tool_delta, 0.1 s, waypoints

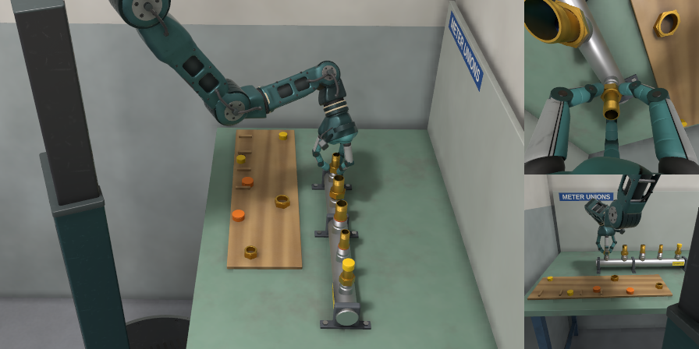R 189 1030 1424, 0 100 1, -52 -1 86, 26, tips 0 -22 151, 18 10 151, -19 11 151. Base. Camera 1960, 0 60 80, 100 0 0

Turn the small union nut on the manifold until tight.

R500499500500500432505t500497500i503502500m498501500 B501500500
